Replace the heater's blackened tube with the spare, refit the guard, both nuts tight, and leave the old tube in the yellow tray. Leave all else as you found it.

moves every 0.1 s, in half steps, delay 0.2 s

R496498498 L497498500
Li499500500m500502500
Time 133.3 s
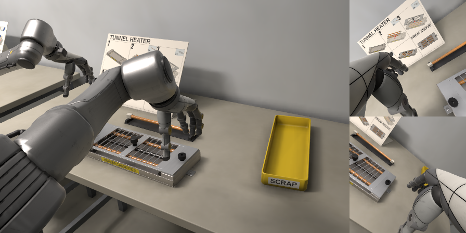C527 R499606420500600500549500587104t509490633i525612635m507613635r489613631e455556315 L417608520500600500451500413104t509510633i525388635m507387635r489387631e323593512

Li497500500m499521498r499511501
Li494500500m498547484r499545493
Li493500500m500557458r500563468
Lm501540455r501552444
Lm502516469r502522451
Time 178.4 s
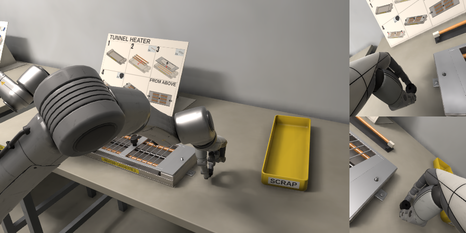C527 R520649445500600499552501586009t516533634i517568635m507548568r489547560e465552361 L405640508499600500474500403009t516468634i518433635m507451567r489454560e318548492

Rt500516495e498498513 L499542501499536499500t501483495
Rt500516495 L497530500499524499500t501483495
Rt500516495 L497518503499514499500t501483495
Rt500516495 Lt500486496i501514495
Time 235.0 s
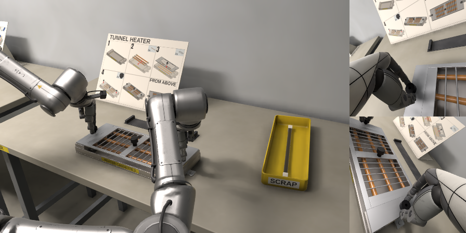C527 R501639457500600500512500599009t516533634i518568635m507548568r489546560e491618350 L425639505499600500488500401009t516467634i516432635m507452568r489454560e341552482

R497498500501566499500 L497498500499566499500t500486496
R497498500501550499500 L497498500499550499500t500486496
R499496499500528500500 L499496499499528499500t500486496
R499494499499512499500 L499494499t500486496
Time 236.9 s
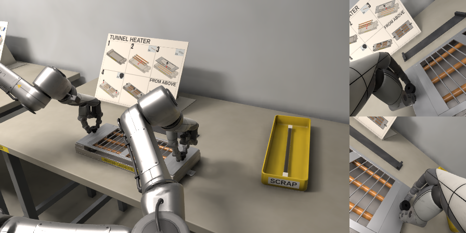C527 R501639457500600500554500584013t515530634i517570635m507548568r489546560e491618351 L426639505500600500446500416013t515469634i517428636m507452568r489454560e329553491

Rt499493500m500498508r500497507 Li500492500m500500506r500501506
Rm500500507r500498507 Lt499505500i500496500m500500507r500501506
Rm499500505 Lm500500506r500501505
R492498491r500500503 L493498493m500501505r500501504
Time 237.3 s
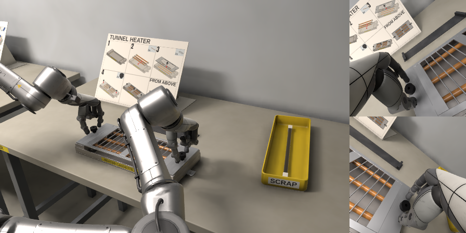C527 R501639457500600500554500584025t514522634i517580635m507547576r489543568e491618351 L426639505500600500446500416026t514478634i516419635m507452575r489455567e329553491

R486498481m500500502 L487498485
R483498478 L484498479
R487498479r500500501 L486498481
R497498479 L496498477i500502500
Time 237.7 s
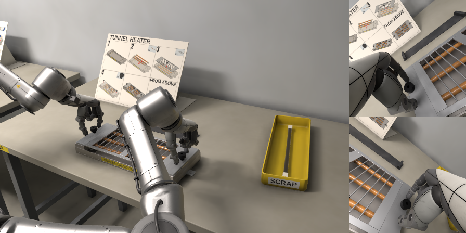C527 R500639455501600500554500584026t514521634i517581635m507547580r489543571e490616348 L425639503500600500446500416026t514479634i516420635m507453579r489456571e328552490

R507498472i500494500 L504498472499500499500
R506498468i500492500 L506498468i501508500
R499498469i500489500 L500498467i501512500
R487498477i501489499 L487500474i501514499
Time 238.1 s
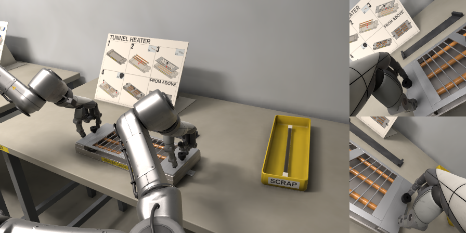C527 R500639451501600500554499584030t514521634i516587636m507547580r489543571e489614342 L425639499500600500446500416031t514479634i515411636m507453580r489456571e329551489

R480496486i501491499 L477500486i500513499e496494496
R475498499i501495499 L472500501
R471498510 L474498510i499500500
R473500521i501501500 L475500520i499496500
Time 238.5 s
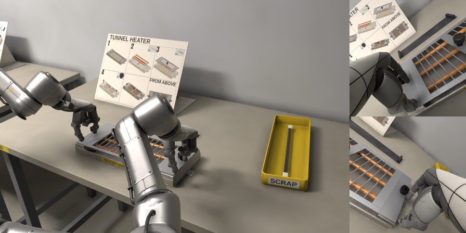C527 R498639446501600500554499584024t514521634i516575635m507547580r489543571e489612339 L422639495501600500446500416023t514479634i517427635m507453580r489456571e327550489

R476500527i500504501 L477500528i499494500
R484500530i500507501 L484500533i499491501
R494500529i500509501 L494502529i499489501
R507500523i499508501 L506502522i499488502
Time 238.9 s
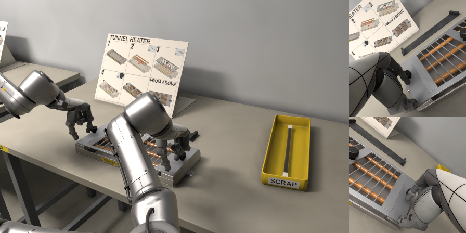C527 R493639450501600500554499584022t514521634i517573635m507547580r489543571e490615345 L418639498501600500446500416022t514479634i517429634m507453580r489456571e323550491

R515500511 L516500509
R521496497i499501500 L521496497i500501500
R525494486 L523496487
R525496477 L523498477i501504499e532500485
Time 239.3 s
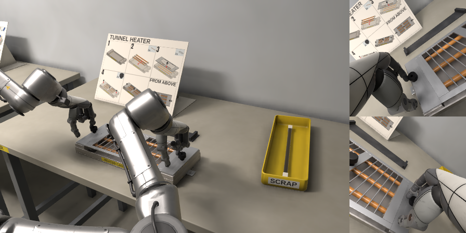C527 R496639454500600500554500584027t514521634i517582636m507547580r489543571e491617348 L421639502500600500446500416028t514479634i516416636m507453580r489456571e325552492

R522498470i499495500 L522498470i501505499
R512498465i499492500 L512496465i502509500
R500496467i500490499 L500496467i502512500
R484496476500500500500i501491499 L486498475i502514499
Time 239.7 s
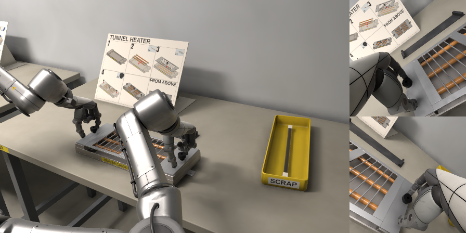C527 R500639451500600500554500584030t514521634i516587636m507547580r489543571e489614342 L425640499500600500447500415031t514479634i515411635m507453580r489456571e330551489

R477496489 L477498486i501511499
R475498499i500499500 L473500500i500501500
R473500508i501501500 L474500510i499496500
R472500520 L472500520i499494500
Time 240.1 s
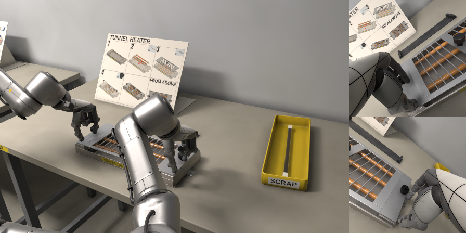C527 R498639446500600500554500584025t514521634i515577635m507547580r489543571e489612339 L422639494501600500446500416023t514479634i518426635m507453580r489456571e328550489

R474500531i501505501 L473500530i498492501
R482500534i500508502 L482502534i498490501
R494502532i500510502 L495504534i498489501
R509502522i499509501 L509502522i498489501e510504499
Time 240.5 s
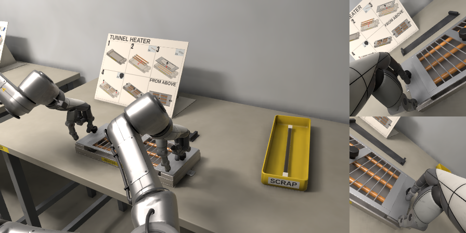C527 R493639450500600500554499584023t514521634i517574635m507547580r489543571e490615345 L418639498501600500446501416023t514479634i517426634m507453580r489456571e323550491

R516500509 L516498509i499497501
R520496495i500499500 L522494494i500502500
R523494487i500497499 L523496487i501504500
R524496479i499495499 L521500479i501504499
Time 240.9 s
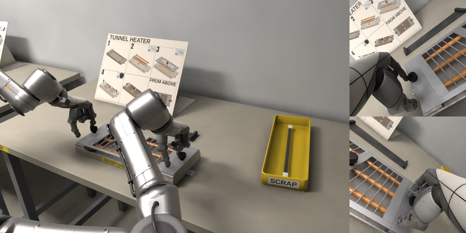C527 R496640454500600500554500584028t514521634i516584636m507547580r489543571e490617348 L420640502500600500446500416028t514479634i515416636m507453580r489456571e325551491

R520498471 L519498473i502506499
R510498467i499491499 L510498467i502509499
R500496467i500488499 L501498465i503512500
R486496475i501488499 L487498474i502514499
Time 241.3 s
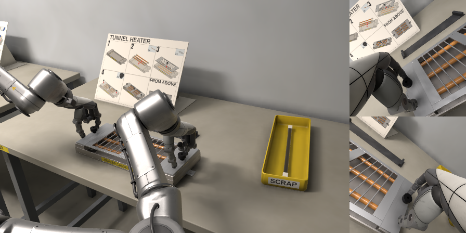C527 R501639450500600500554500584030t514521634i515587636m507547580r489543571e489614342 L425640498500600500447500415030t514479634i515412635m507453580r489456571e329551489

R477496486i501493499 L477498486i501512499
R473498500i500501500 L472500501i499500500
R474498510i500504501 L474500510i499495501
R475500520i500505501 L475500520e483498507
